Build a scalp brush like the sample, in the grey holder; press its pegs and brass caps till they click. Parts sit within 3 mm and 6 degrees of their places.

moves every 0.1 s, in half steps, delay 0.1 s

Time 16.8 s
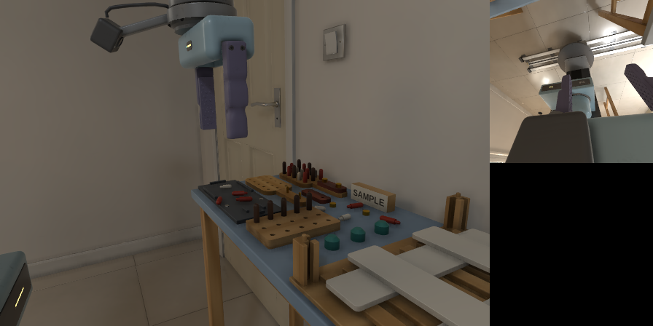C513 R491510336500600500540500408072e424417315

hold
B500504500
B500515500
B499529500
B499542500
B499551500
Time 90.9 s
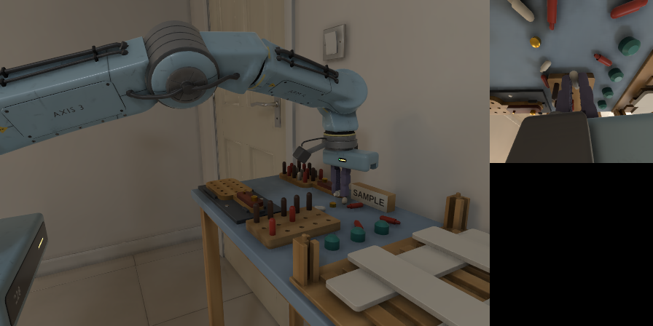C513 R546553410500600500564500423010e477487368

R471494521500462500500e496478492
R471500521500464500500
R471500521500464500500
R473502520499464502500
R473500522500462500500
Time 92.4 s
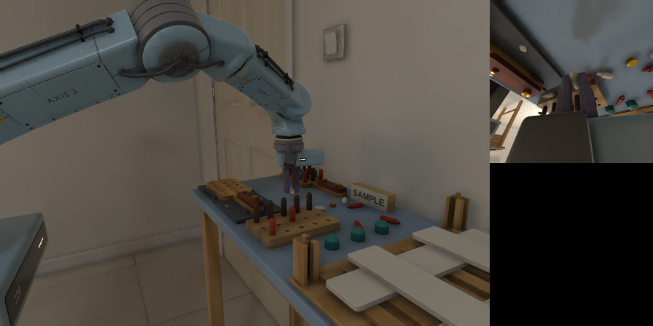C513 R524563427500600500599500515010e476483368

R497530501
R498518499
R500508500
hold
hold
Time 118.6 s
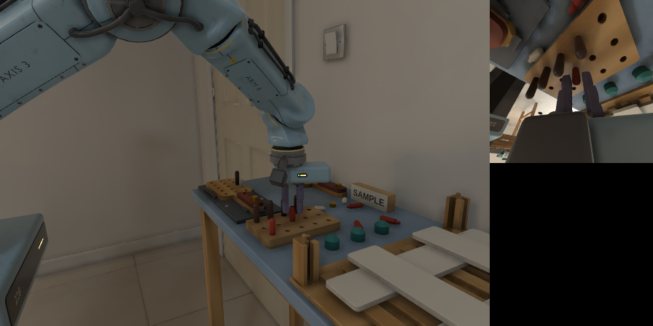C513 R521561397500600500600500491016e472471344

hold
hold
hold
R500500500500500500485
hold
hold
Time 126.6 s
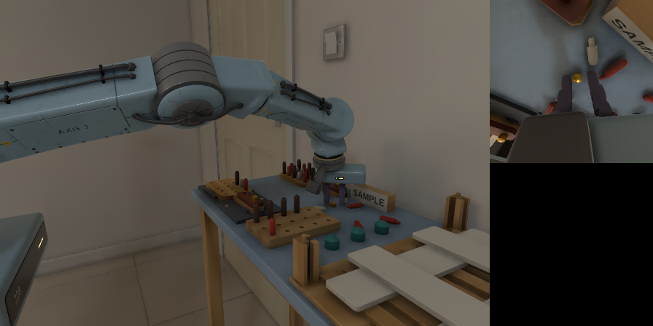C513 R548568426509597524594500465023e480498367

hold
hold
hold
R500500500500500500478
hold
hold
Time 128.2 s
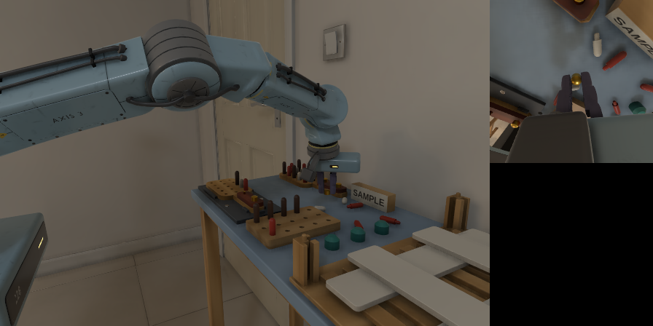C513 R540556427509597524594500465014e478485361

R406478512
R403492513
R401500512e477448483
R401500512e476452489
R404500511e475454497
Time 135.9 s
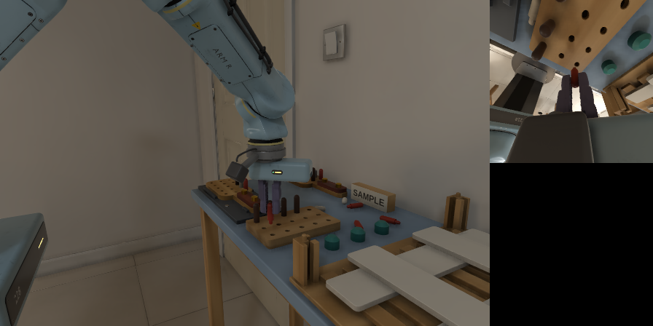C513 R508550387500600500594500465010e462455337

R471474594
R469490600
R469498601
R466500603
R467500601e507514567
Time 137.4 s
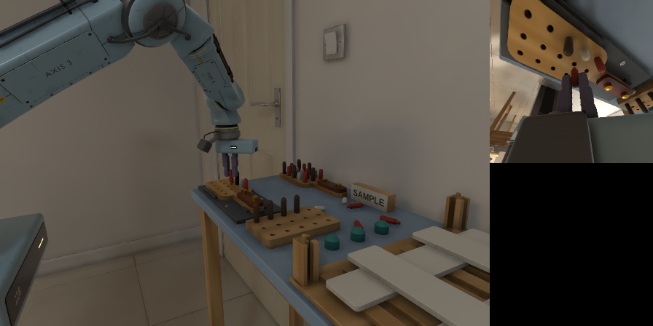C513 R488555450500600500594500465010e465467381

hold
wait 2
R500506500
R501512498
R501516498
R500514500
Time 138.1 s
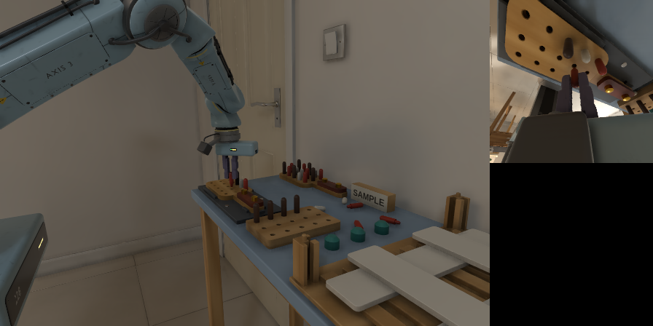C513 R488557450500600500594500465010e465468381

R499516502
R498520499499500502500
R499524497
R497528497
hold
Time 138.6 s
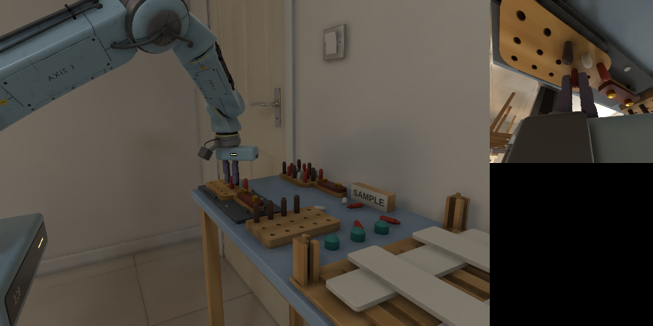C513 R488560450500600500594500465011e466469382

hold
R499512497
R501506498
R500504500500500500500
hold
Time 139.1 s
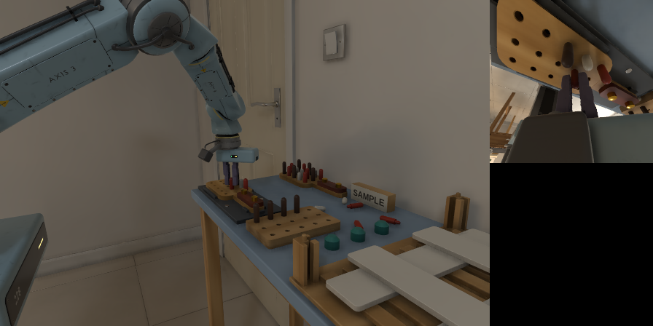C513 R488560450500600500594500465010e466469382

hold
R500500500
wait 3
R500500500500500500510
R500500500500500500508
hold
hold
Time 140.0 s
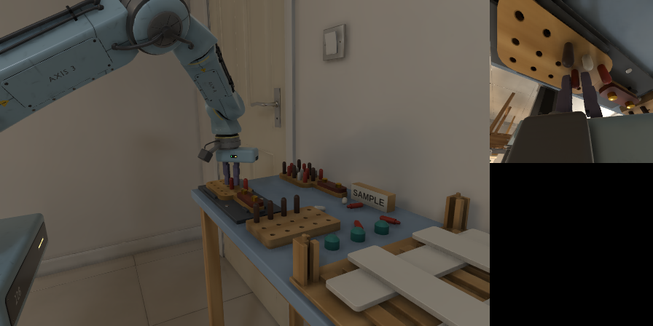C513 R488560450500600500594500465019e466469382

hold
R500490500
R498476499
R498458499
R502446501500502500500
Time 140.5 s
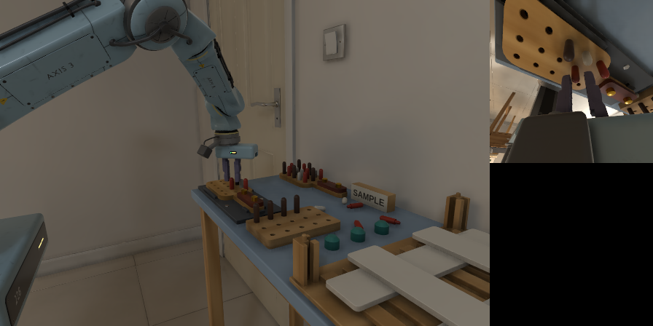C513 R488555450500600500594500465019e464466381

R518456496503508499500
R539476487504514500500
R564492477508524496500
R581500471508532495500
R589500467511534493500e523522472
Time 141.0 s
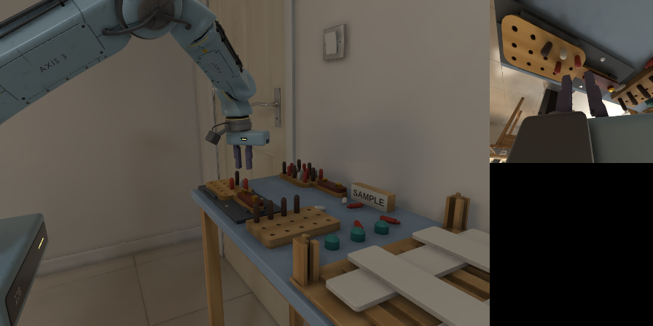C513 R503549445504600506585500447019e465465377

R594500467511536493500e521524472
R593500468510536491500e518522479
R593500468508536490500
R592500466508536490500
R592500466508534490500
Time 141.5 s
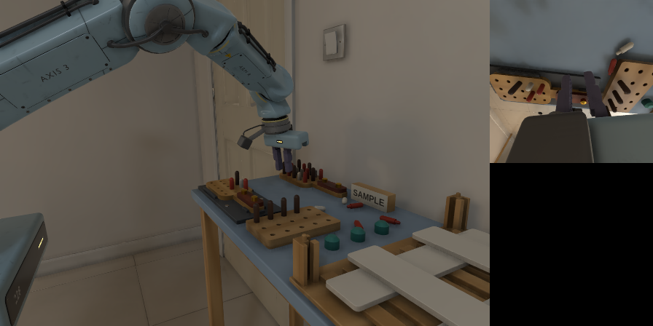C513 R529549436515598512562500421019e470471372

R591500468509534488500
R592502466507534488500
R591510468504534489500
R588524469504534489500
R581546471504532489500
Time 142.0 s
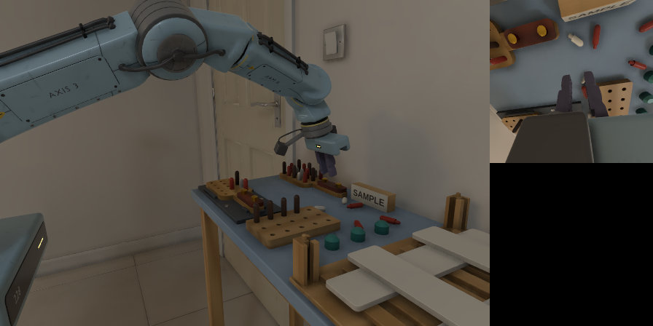C513 R554553426528595510533500406019e475483374

R567560474503526491500
R544556484503516493500
R519540494500508496500
R504518501
hold
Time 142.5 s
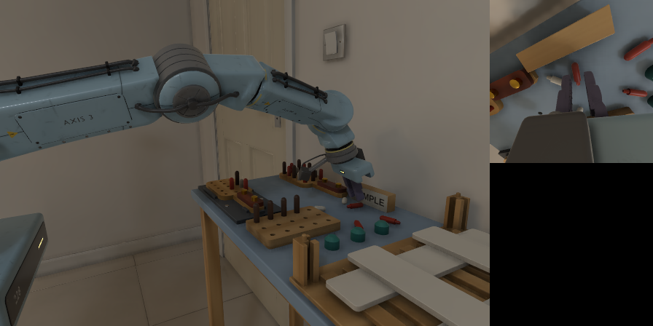C513 R562563424533594507522500403019e477497378

R501502498
hold
hold
hold
R498506499
R498514499502500501500
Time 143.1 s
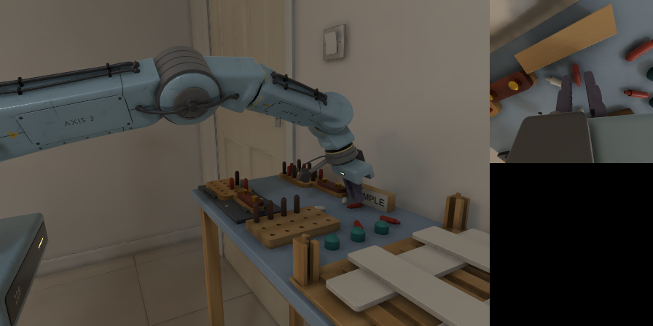C513 R562564423533594507523500403019e478497378

R500520500
R500518500
R500514500
R501510496
hold
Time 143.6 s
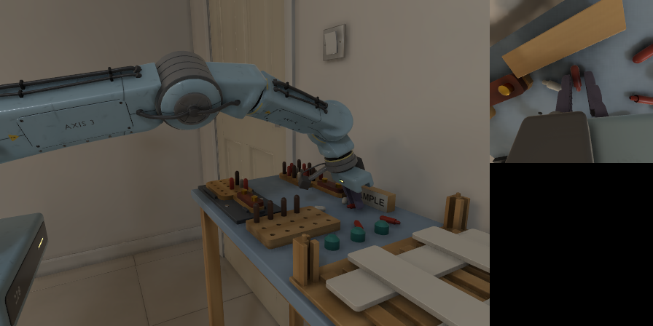C513 R562568423533594508522501403019e478500377

hold
hold
hold
R500500500500500500482
hold
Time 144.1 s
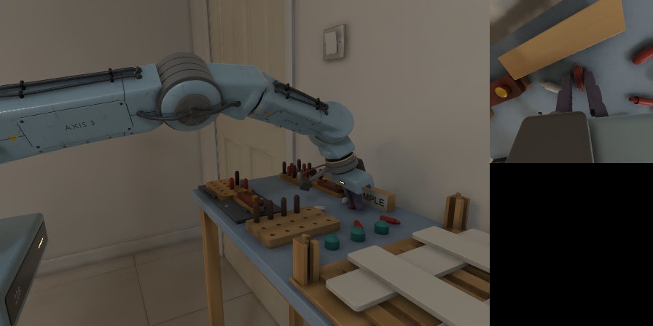C513 R562568423533594508522501403012e478500377

hold
hold
hold
hold
R500496500
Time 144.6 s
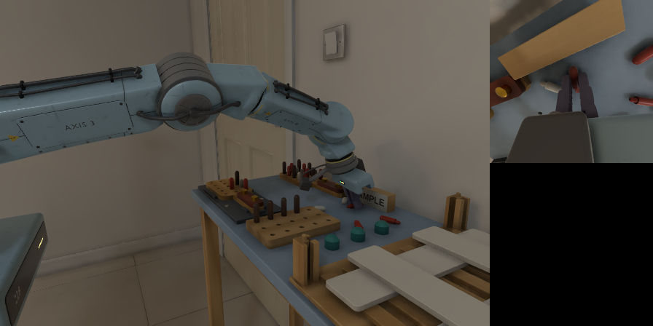C513 R562568423533594508522501403010e478500377

R498484499
R496474500500504500500e498482495
R486468503500512500500e495470496
R475472510500520500500e489458500
R464482512500530500500
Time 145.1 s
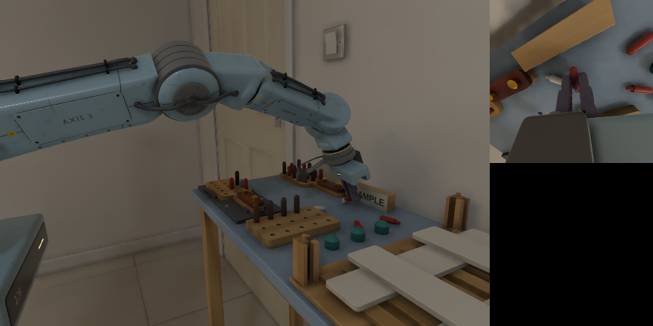C513 R558561424534594504511501401010e477493377

R458494514500534500500
R454500515498536499500
R454500515498538499500
R453500517500538500500
R454500515500538500500
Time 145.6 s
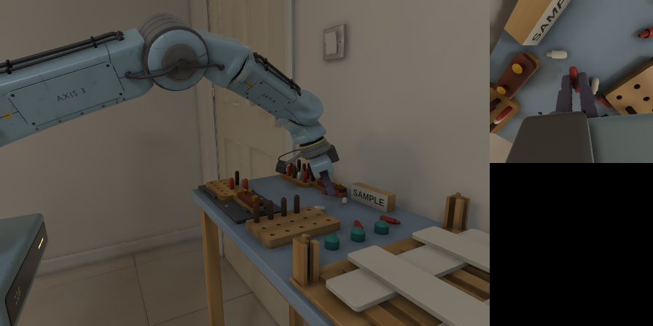C513 R547562428534594493479500402010e472482383

R452498514500538500500
R453500517500536500500
R454500515500536500500
R454500515500538500500e483488522
R451500516502538501500
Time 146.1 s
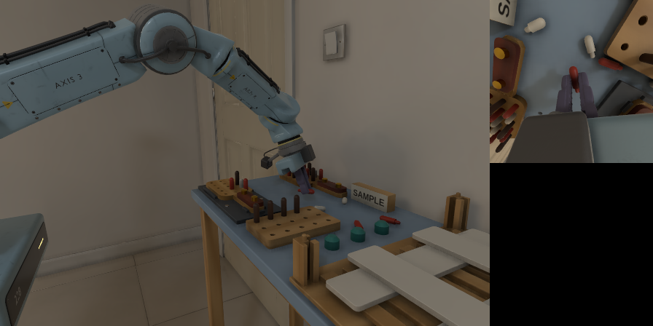C513 R534561432530594482446500416010e466477390

R454504515501536503500
R454510515499534502500
R461518513500530500500
R473526509500520500500
R486530503500512500500
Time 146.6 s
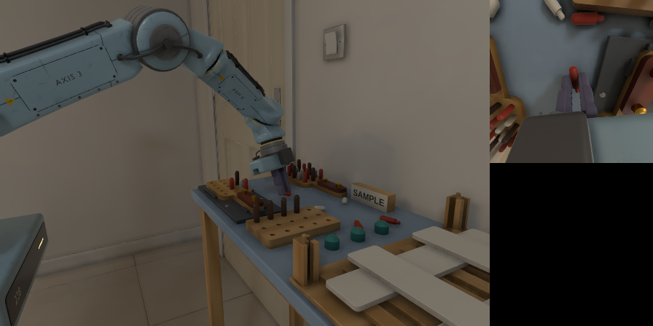C513 R523565436522594474424500435010e463477396

R496524500
R500514500
R500506500
hold
hold
R500502500500500500510
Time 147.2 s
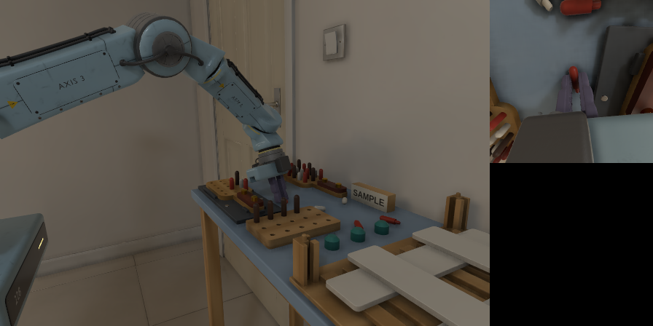C513 R522568436522594474423500436010e463479397

R500502500500500500508
hold
hold
R502496501
R501486503
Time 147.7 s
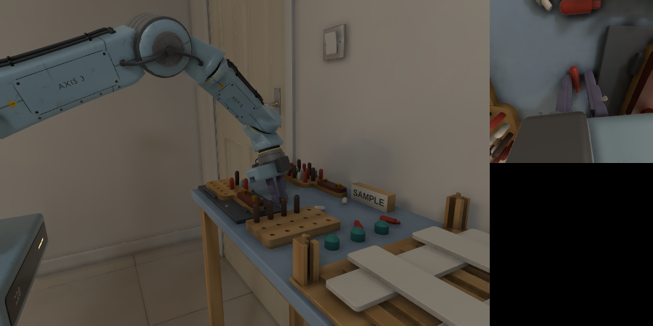C513 R522568436522594474423500436019e463479397

R501468496502500501500
R504446482505500504500
R507434464509500510500
R510436444514500514500
R511448430520500516500e516458406
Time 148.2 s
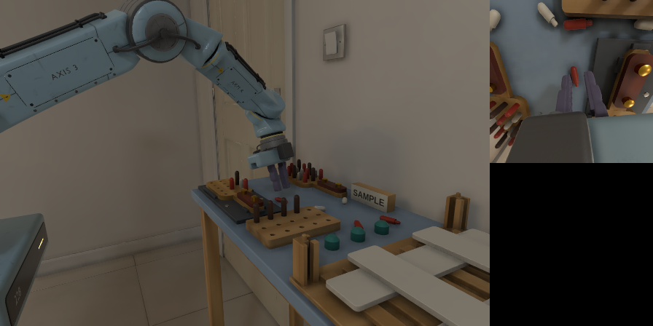C513 R523556430517596479423500436019e463468387

R514468418525500520500
R516484416525500520500
R512500432520500516500
R507510453513500511500
R504516478506500507500
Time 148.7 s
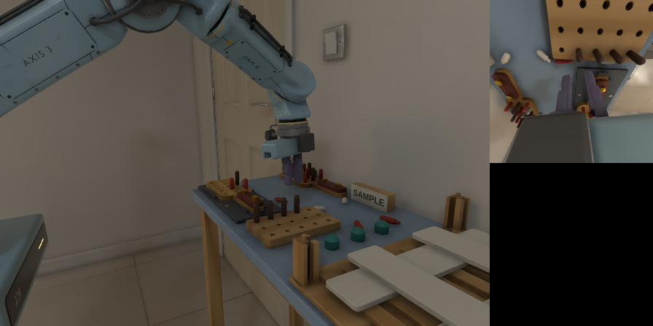C513 R527550410502600498423501436019e468465364

R502514494
R500508500
hold
hold
hold
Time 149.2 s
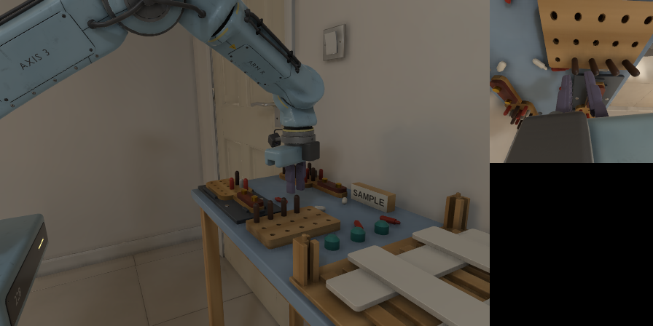C513 R527553409500600500423500436019e469466363

hold
R501510503
R501520503500498500500
R500524500
R500524500
R498520499
R498514499
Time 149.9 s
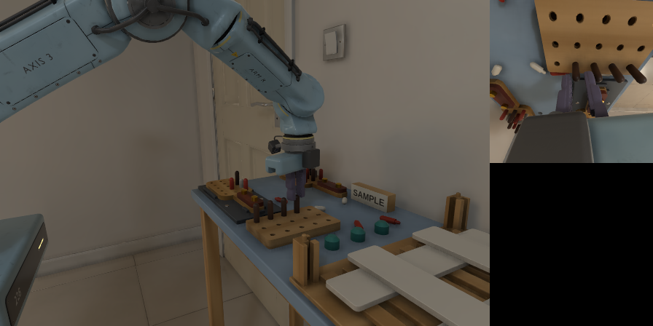C513 R527558409500600500423500436019e470469364

R499506497
hold
hold
hold
R500500500500500500482
hold
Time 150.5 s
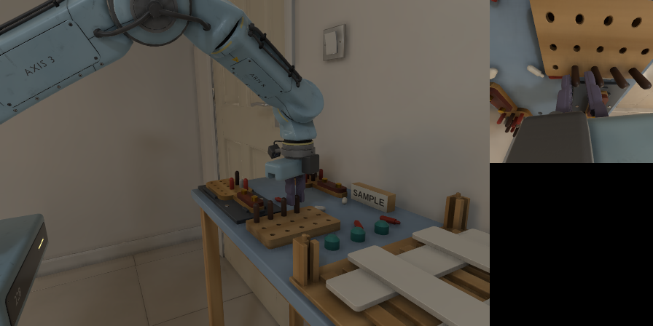C513 R527559409500600500423500436018e470469364

hold
hold
hold
hold
R500492500
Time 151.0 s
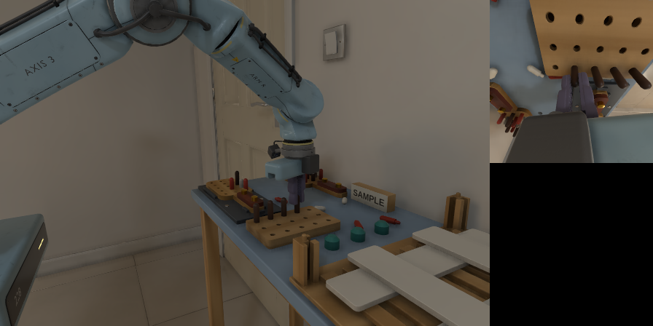C513 R527559409500600500423500436010e470469364

R500476500
R493458508
R480444520e482468502
R459450542e477464511
R440470563
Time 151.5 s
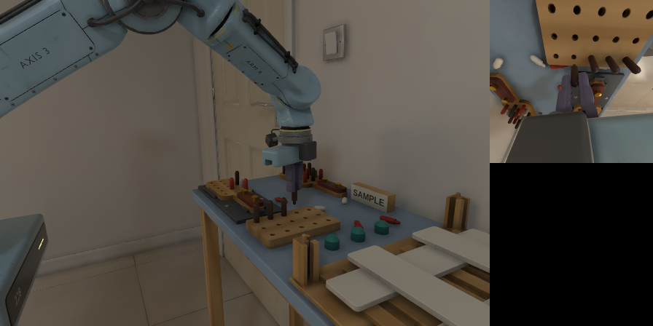C513 R522548413500600500423500436010e466462365

R428490578
R426498579
R426500579
R425500581e479488545
R432508573e483496541
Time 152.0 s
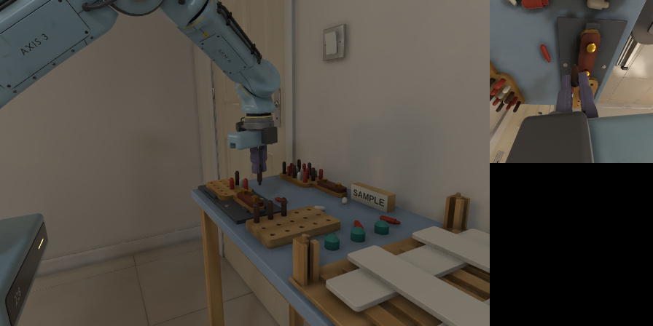C513 R502547435500600500423500436010e459457378

R443522560e490506539
R462530539
R483528517
R496518505
R500508500
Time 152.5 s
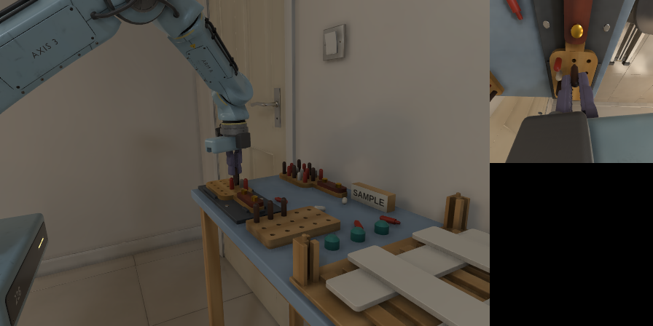C513 R493553444500600500423500436010e458459384

R500502500
hold
hold
hold
R501508498
R503516499
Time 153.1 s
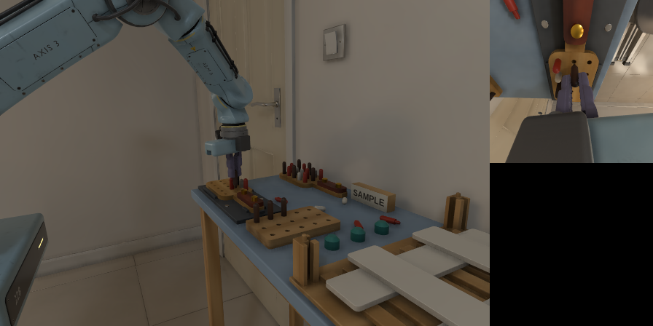C513 R493554444500600500423500436010e458459384

R503516499
R500514500
R498516499
R498520499
R499526497
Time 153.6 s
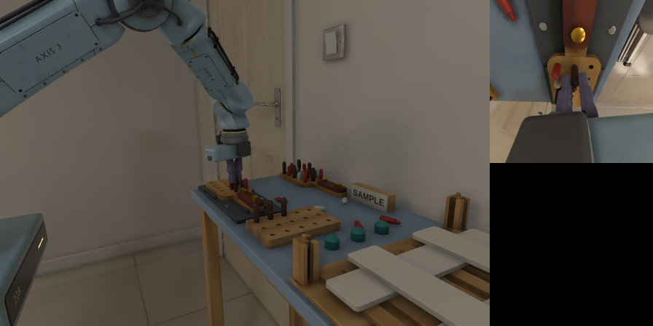C513 R493557444500600500423500436011e459461385

R499530497
R499528497
hold
R499508497
R501502498
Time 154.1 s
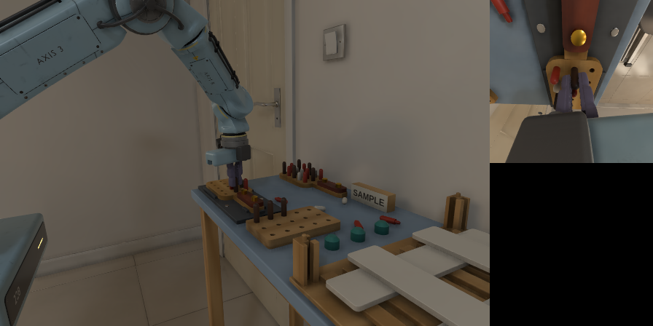C513 R493559444500600500423500436010e460462386

R501500498
hold
hold
R500500500500500500510
R500500500500500500508
R500500500
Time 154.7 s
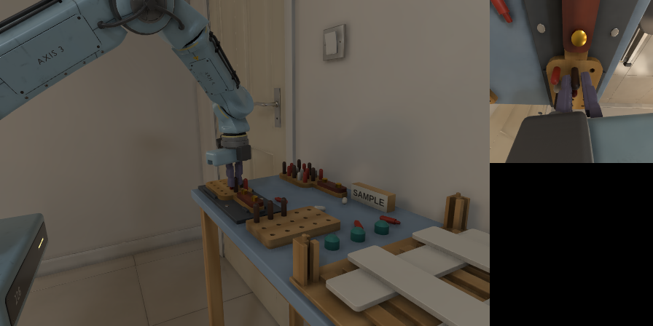C513 R493559444500600500423500436019e460462386

hold
R500494500
R502482501
R506470500504500501500
R512462496507500505500
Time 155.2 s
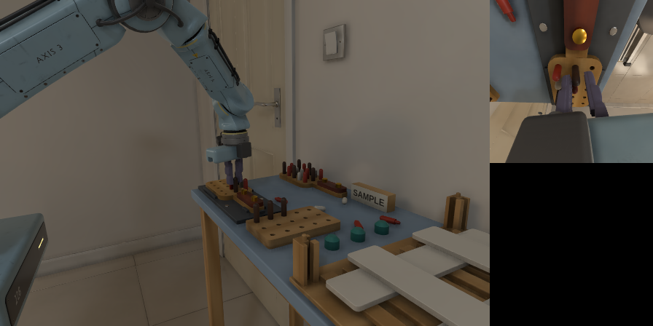C513 R494556444499600501423500436019e459460384

R524468492511500511500
R538482491519500518500
R550496487525500520500e548544441
R553500484526500521500
R551500483528500523500
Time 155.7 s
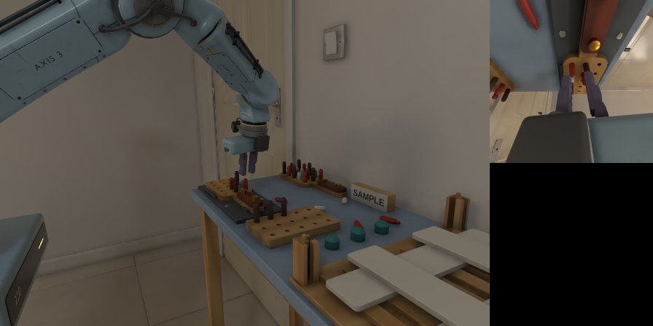C513 R504551441484597519423500436019e468467372

R551500485528500523500
R552504485526500522500
R552516485526500522500
R548534486525500520500
R539550487520502516500
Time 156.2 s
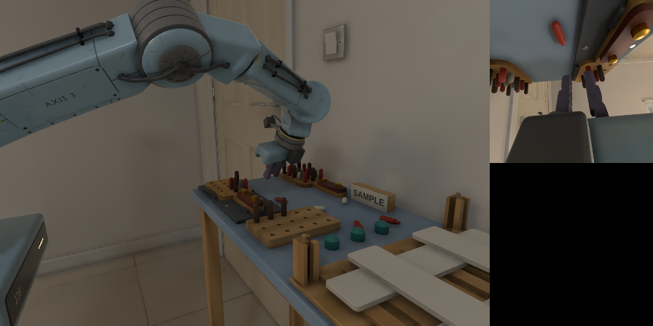C513 R520556436464582543423500436019e478487364

R526552493515502512500
R511536498507500505500
R504520500
R502508501500500500500
hold
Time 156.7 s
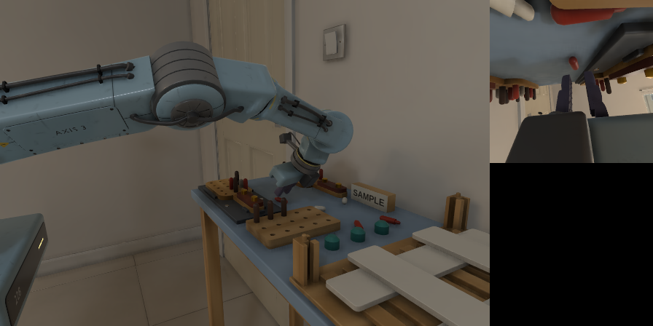C513 R522563436460579547423500436019e481498364

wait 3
R498508499
R497516501
R499518502
R500518500
R499514497
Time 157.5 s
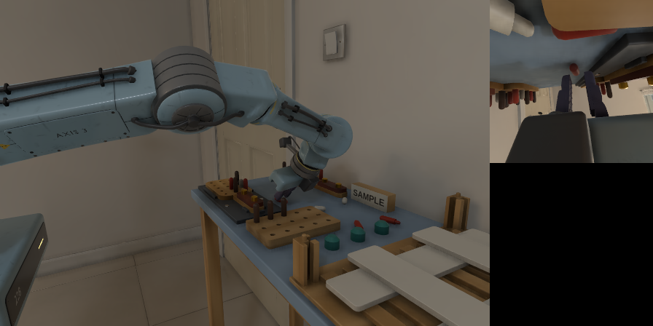C513 R522566436461579547423500436019e481500364

R499510497
hold
hold
hold
R500500500500500500482
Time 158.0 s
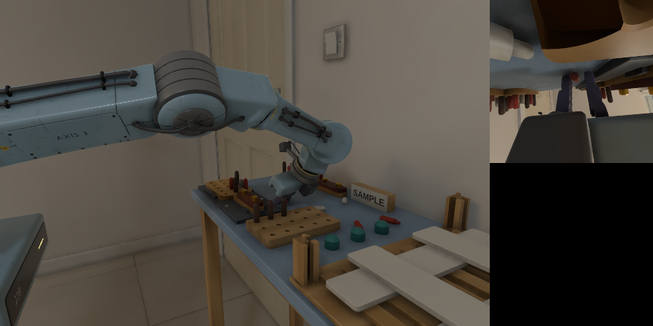C513 R522568435461579547423500436018e481501364

hold
hold
hold
hold
hold
